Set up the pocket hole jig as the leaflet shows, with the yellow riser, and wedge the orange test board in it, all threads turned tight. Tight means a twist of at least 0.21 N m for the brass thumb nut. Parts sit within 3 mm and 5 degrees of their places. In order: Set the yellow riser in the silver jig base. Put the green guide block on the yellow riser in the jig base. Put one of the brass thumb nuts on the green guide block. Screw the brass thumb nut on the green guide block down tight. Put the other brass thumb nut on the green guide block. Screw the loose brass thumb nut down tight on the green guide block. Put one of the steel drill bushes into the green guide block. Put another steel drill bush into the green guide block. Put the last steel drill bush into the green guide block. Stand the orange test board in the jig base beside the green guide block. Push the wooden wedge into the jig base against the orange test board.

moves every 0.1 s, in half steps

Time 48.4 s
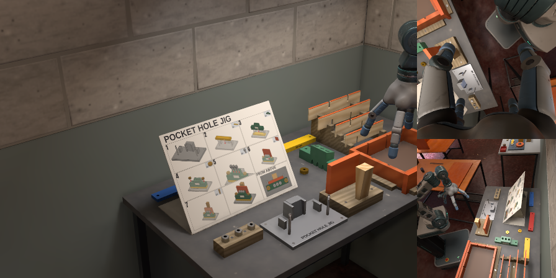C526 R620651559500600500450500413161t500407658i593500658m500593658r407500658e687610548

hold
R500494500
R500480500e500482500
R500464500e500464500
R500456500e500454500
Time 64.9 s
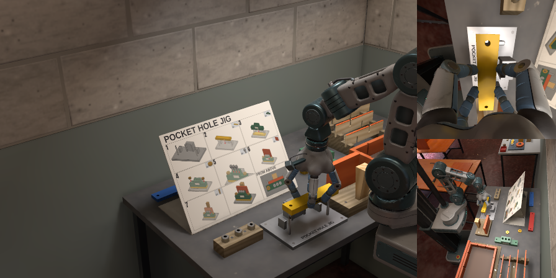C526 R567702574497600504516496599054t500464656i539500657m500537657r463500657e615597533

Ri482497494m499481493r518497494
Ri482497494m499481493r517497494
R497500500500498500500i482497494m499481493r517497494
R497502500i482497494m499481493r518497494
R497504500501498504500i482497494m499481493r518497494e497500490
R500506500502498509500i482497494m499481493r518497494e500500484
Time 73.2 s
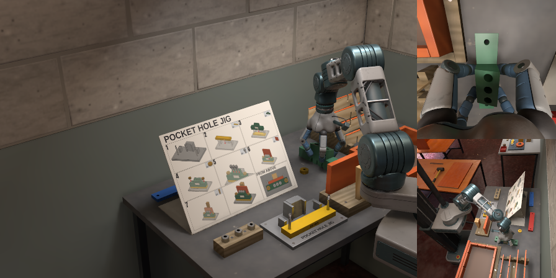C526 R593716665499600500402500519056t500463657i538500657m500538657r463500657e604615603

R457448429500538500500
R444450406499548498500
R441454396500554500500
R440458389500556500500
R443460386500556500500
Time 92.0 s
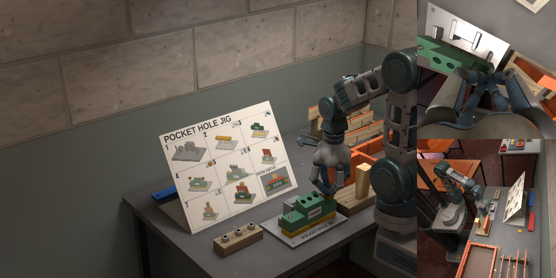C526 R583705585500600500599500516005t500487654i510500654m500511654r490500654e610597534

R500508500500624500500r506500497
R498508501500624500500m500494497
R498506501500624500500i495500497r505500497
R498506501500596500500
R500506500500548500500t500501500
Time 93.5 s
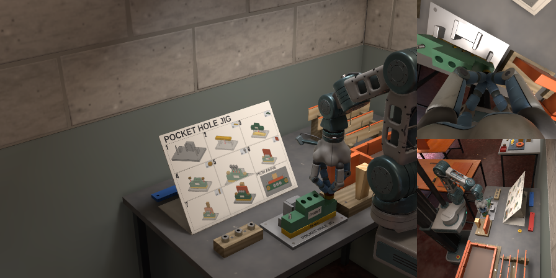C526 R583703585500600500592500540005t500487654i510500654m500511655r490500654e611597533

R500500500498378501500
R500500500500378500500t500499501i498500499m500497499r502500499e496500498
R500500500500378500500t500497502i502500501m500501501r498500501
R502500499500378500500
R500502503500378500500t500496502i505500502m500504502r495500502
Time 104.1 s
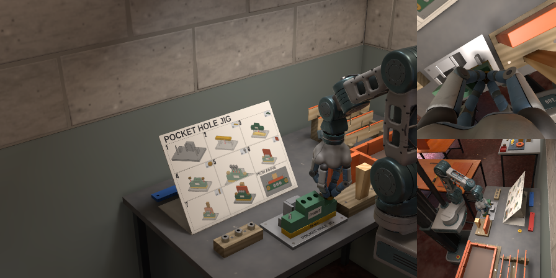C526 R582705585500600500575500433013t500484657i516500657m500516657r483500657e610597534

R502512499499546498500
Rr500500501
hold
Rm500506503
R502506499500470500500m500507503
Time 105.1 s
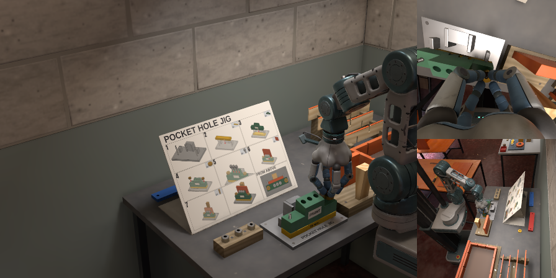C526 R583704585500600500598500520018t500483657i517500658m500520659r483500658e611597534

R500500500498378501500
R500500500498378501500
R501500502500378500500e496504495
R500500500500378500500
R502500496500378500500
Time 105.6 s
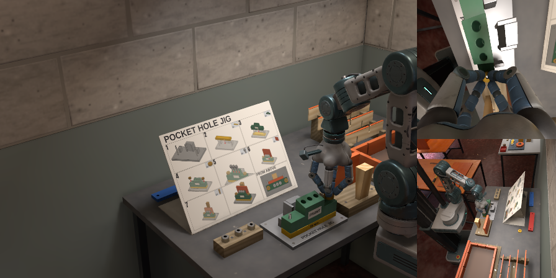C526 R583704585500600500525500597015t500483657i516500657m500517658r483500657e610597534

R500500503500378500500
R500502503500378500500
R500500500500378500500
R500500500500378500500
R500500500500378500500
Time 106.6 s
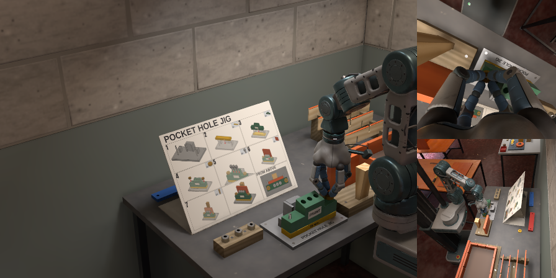C526 R583704585500600500409500460015t500483657i516500657m500517658r483500657e611597534

R500500500500378500500
R500504500500378500500
R500510500500378500500
R500514500500440500500
R502514499500536500500
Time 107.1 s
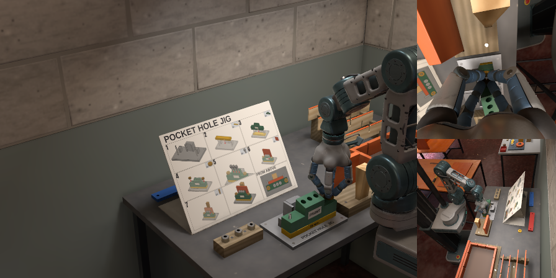C526 R582705585500600500470500405015t500483657i516500657m500517657r484500657e610597535

R502514499500600500500t500501500
R502514499499622498500i500500501
R502514499499626498500r500500501
R502514499499626498500
R500516500500626500500i501500501
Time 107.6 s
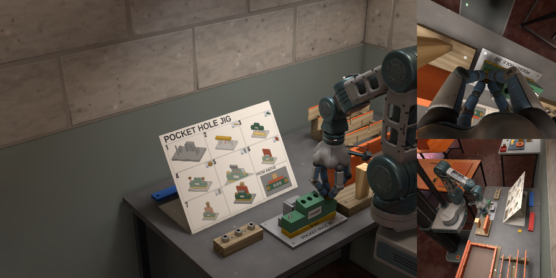C526 R583705585499600500401499486014t500483657i516500657m500517657r484500657e610597535

R500516500499626498500
R500516500499624498500
R500516500499624498500
R500516500500626500500m500500501
R500516500500626500500i501500502
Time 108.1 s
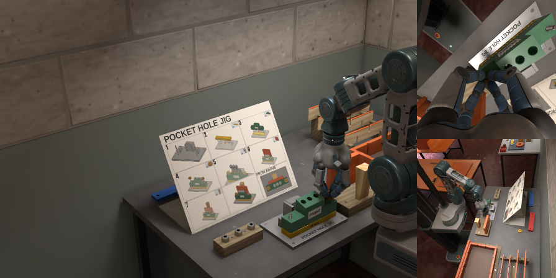C526 R583705585499600500444499583014t500483658i516500657m500516657r484500657e610597535

R500516500499626498500
R500516500499626498500
R501516502499626498500
R501516502499624498500
R501516502499624498500
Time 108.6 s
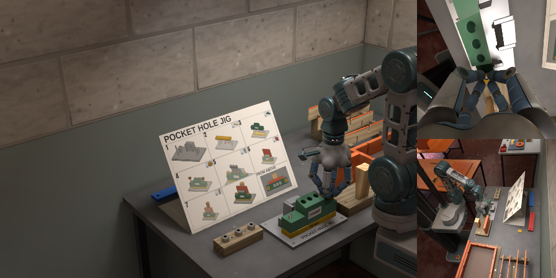C526 R582705585500600500550500587014t500483658i516500657m500516658r484500658e610597535

R503516500500626500500
R503516500500626500500
R503516500499626498500i502500501
R501516502497626500500
R503516500499626498500
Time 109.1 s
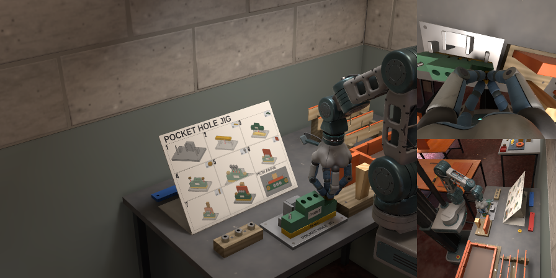C526 R582705585500600500600500492014t500484657i516500657m500516658r483500658e610597535

R503516500499626498500i503500501
R502514499500624500500
R502514499500594500500
R502514499500546500500
R501512502499514498500
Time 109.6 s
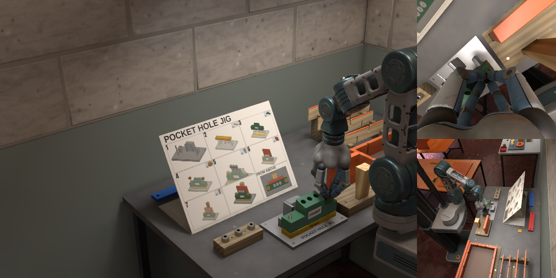C526 R582705585500600500568500426014t500484657i516500657m500516657r484500658e610597535

Ri503500502
hold
hold
R502508499500472500500
R502498499500424500500
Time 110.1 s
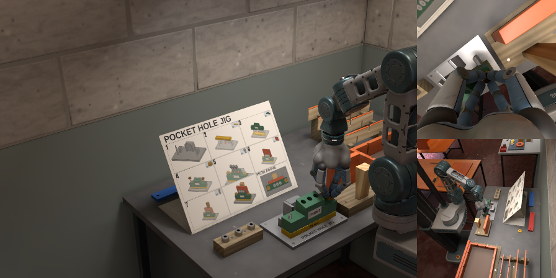C526 R582705585500600500573500431014t500484657i516500658m500516658r484500658e610597535

R503494500500390500500m500501500
R501496502500378500500
R500498500498378501500i499500499
R500500500498378501500
R500500500500378500500i498500499e496502495
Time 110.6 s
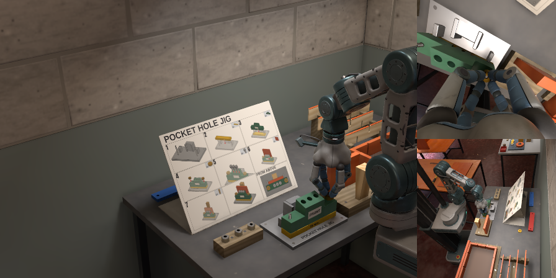C526 R583704585500600500591500541014t500484657i517500658m500517658r483500658e611597534

R500500500500378500500m500499500
R500500497500378500500
R500500503501378502500
R500502503500378500500
R502500499500378500500
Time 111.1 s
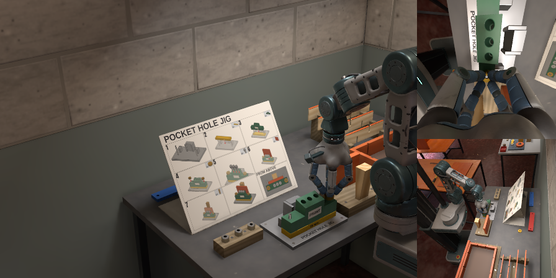C526 R583704585500600500503500600013t500484657i517500658m500516658r483500658e610597534

R500500500500378500500
R500500500500378500500
R500500500500378500500
R500502500500376500500
R501502502500378500500
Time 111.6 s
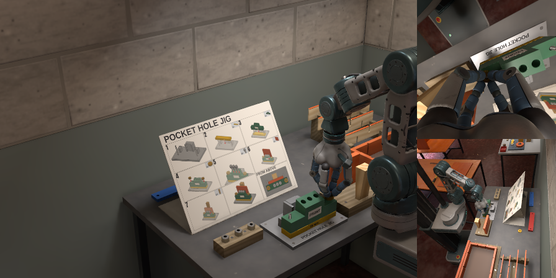C526 R583705585500600500411499546013t500484657i516500658m500516658r483500658e611597534

R500500500500378500500
R500500500500378500500
R500500500500378500500e496502498
R500500500500378500500
R500500497502378499500
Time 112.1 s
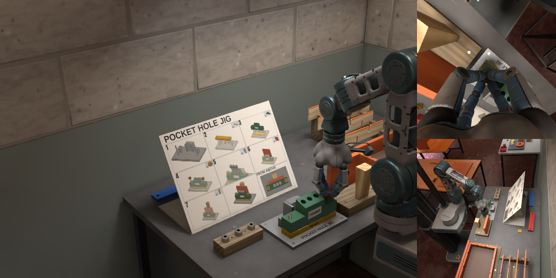C526 R583705585499600500414499450013t500484657i516500658m500516658r483500658e610597534

R500504503502378499500
R500512503500378500500
R500514500500440500500
R502516499500536500500
R502516499500600500500m500501500
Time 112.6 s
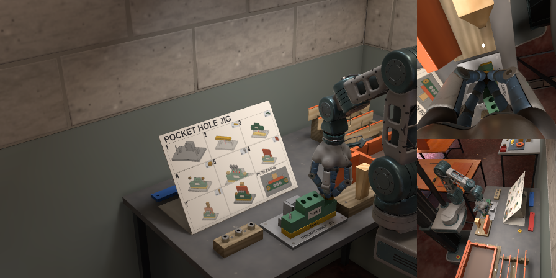C526 R583705585499600500449500414013t500484657i516500658m500516657r484500658e610597535

R502516499499622498500t500499500
R500516497499626498500
R499516498499626498500
R500516500500626500500m500501501
R500516500500626500500
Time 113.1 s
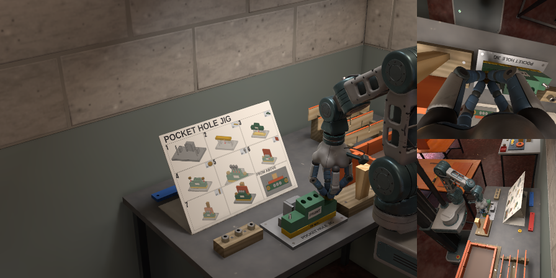C526 R583705585500600500400500497013t500484657i516500657m500516657r484500657e610597535

R500516500499624498500r499500500
R500516500499624498500t500499501
R500516500499626498500
R500516500500626500500
R501516502500626500500
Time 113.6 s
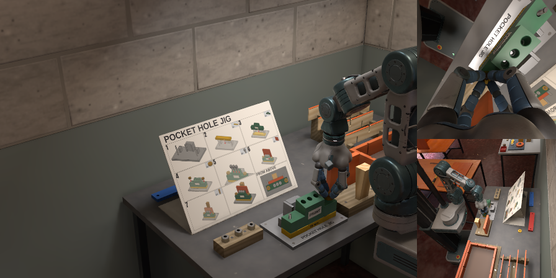C526 R583706585499600500464499593013t500484657i516500657m500516657r484500657e610597534

R501516502499626498500m500502502
R501516502499626498500
R501516502499626498500
R501518502499626498500m500503502
R501522502499624498500
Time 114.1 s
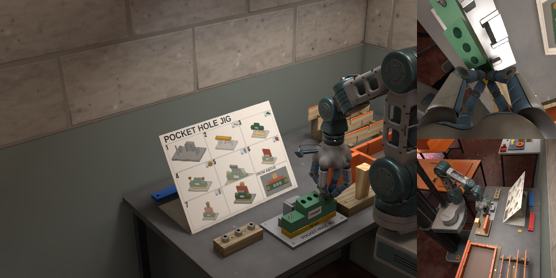C526 R582706585500600500569500573013t500483658i516500657m500515657r483500657e610597535

R501524502500624500500
R503528500500626500500r500500501
R503528500497626500500m500504502
R501528502497626500500i501500501m500504503
R503528500499626498500
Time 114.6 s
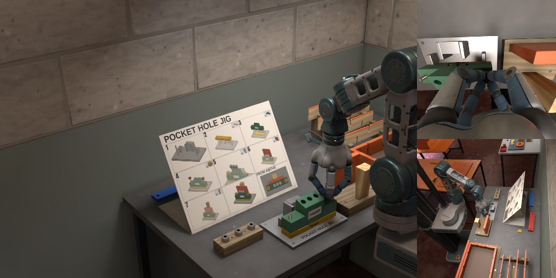C526 R582706585499600500595501470013t500483658i516500657m500515657r484500657e610597535

R502528499499626498500m500505503
R502528499499594498500
R500528500499546498500i502500501
Rm500506503r500500501
R500528500500504500500
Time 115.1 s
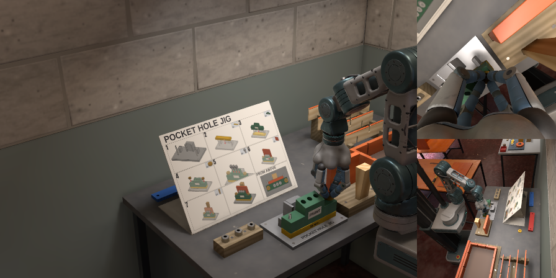C526 R583706585500600500568500426013t500483658i516500657m500515657r483500657e610597535

hold
Ri503500502m500507504
R500520500499496498500
R500506500499484498500
R500500500500454500500m500508504r500500501
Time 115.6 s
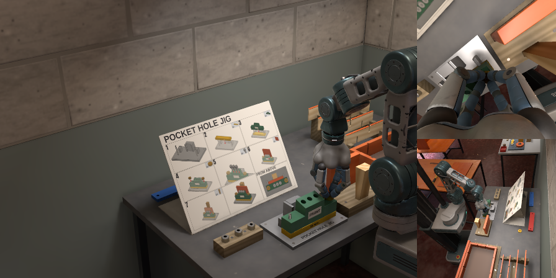C526 R582705585500600500574500433014t500483658i517500658m500516658r484500658e610597535

R502496499500414500500
R503496500500388500500i501500500
R501498502500380500500t500501499i499500499m500499498r500500499
R500500500501378502500m500495497
R500500500501380502500
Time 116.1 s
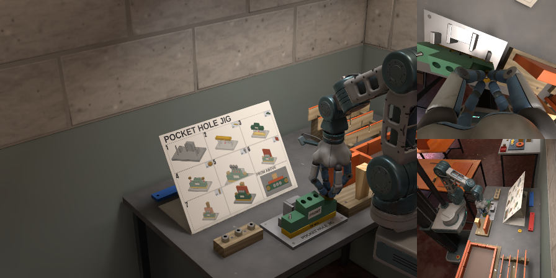C526 R583705585500600500598500518017t500484657i517500658m500520659r484500658e611597534

R500500500500380500500
R500500500500378500500e495502497
R500506500500378500500
R503512497500380500500
R500516503500438500500
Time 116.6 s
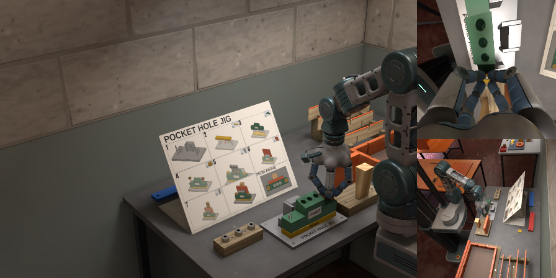C526 R583706585500600500522500598014t500484657i516500657m500516657r483500657e610597534

R500520500500526500500
R502524499500586500500
R500526500499606498500t500500501
R500528500499610498500r500500501
R500528500499610498500
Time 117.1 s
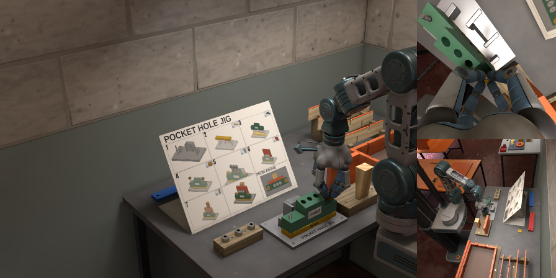C526 R583706585499600501583500555013t500484657i516500657m500516657r484500657e610597535

R500528500499610498500
R500528500499608498500t500498502i501500502
R500528500499582498500i502500502
R501528502499542498500m500501502r498500502
R501528502499516498500t500497502i503500502r497500502
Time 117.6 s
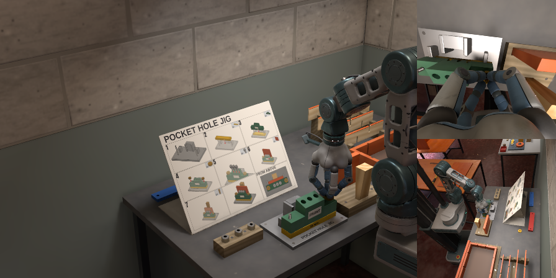C526 R582706585499600500600501495011t500485657i515500657m500515657r485500657e610597535

Rt500496502m500502502
Rt500495502i504500502m500503502r496500502
R500520500t500483502i517500502m500516502r484500502
R500506500t500480502i520500502m500518502r481500502
R500500500t500479502i521500502m500521502r479500502
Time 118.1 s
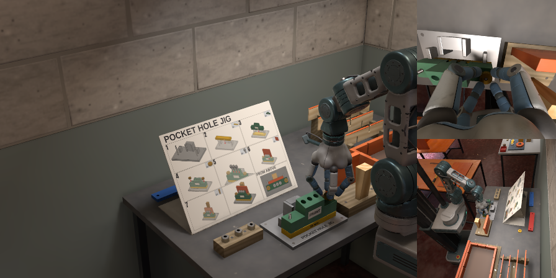C526 R583706586500600500600500493033t500473659i525500658m500524658r480500656e610597535

R500496497t500496499i506500500m500508500r481500502
R502498499t500504499i497500499m500499499r498500500
R501502502t500507499m500495499r505500499
R503510503i496500499r508500499
R504520502
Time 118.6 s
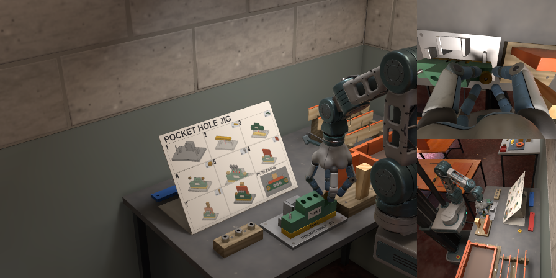C526 R583707586500600500600500492038t500472658i529500658m500529658r470500657e610597535

R504520502
Ri499500500
R500502500
hold
Rt500501500i499500500m500499500
Rt500505500i495500500m500495500r504500500
R497500500i495500500
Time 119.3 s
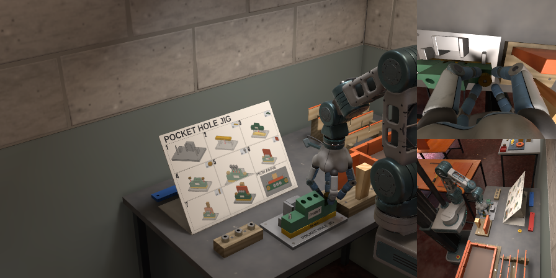C526 R583709586500600500600500492035t500473658i527500658m500527658r473500657e609597537

R496500498500498500500t500505500i495500500m500495500r504500500
Rt500499500i495500500m500495500r504500500
Ri496500500m500495500r505500500
Rt500502499i498500499m500499499r501500499
R499502498500510500500t500511496i487500493m500487494r512500494
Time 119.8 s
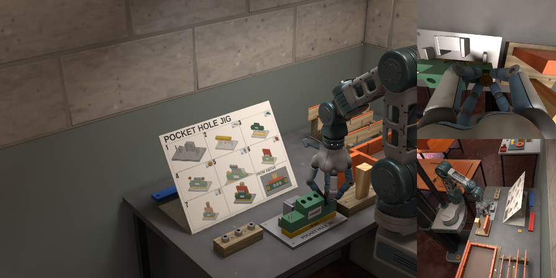C526 R583709585500600500600500492028t500476658i523500658m500523658r476500658e609597536

R499502498500526500500t500518492i476500486m500477487r523500487
R500500500500538500500t500520489i470500482m500471482r529500483
R500500500500540500500t500519490i472500483r527500484
R500498500500530500500i472500483m500472483
R500498500500514500500i471500483m500471483r527500484
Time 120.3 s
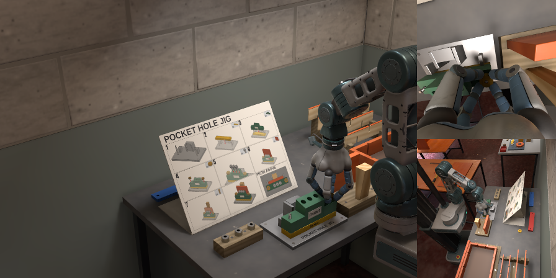C526 R582709585500600500594500465023t500479656i521500657m500521657r479500656e609597537

Ri471500482m500471482
R500498500500502500500
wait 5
R503498500
hold
hold
Rt500513494i479501489m500479489r520501490
R503498500500500500500t500504498i494500497m500494497r506500497
R504498502500486500500t500499500i501500500m500501500r499500500
R504498502500470500500t500497500i503500500m500503500r497500500
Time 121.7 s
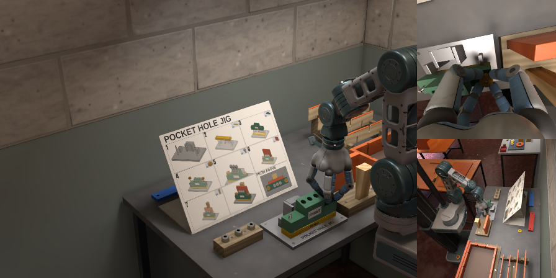C526 R583709585500600500595500469025t500477657i522500657m500522657r477500657e609597537

R504498502500462500500t500497500i503500500m500504500r497500500
R503500500500464500500m500503500
R500500500500476500500i502500500
R500500500t500500499r500500499
Rr501500500
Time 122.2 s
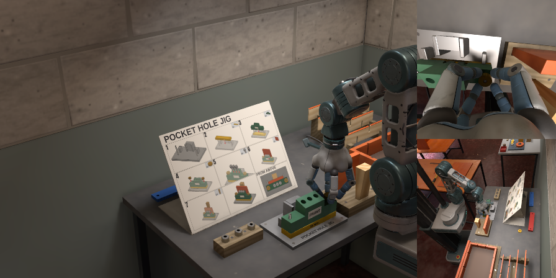C526 R583709586500600500600500493032t500474657i525500657m500525657r474500657e609597537

Rt500501499r501500500
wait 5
R500500500t500497502i496500501m500496501r503500501
R499500498
R499500498499500498500t500497501m500496500r499500500
R497500500t500504499i495500498m500495498r505500498
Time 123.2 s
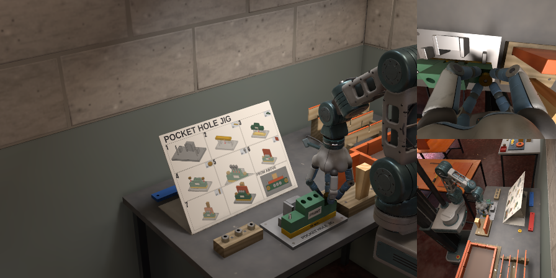C526 R583709585500600500600500493032t500471658i522500658m500522658r475500657e609597537

Rt500512495i484500491m500484492r517500492
R499500498500502500500t500519491i473500484m500474484r528500485
R499500498501516502500t500518491i471500482m500472483r529500483
R497498500501532502500
R497498500500540500500t500516492m500474484
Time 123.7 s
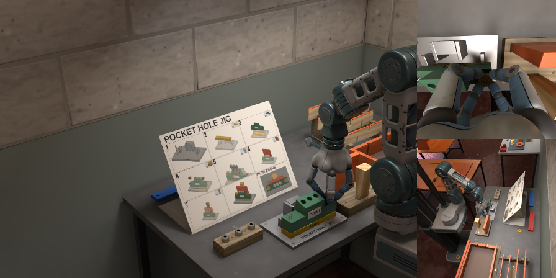C526 R583709585500600500598500478023t500477656i520500657m500519656r478500656e609597537

R497498500500538500500
R498498501500524500500
hold
R498498501500504500500
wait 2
Rt500511495i478500488m500480488r522500488
R498494501t500504499i492500497m500493497r508500497
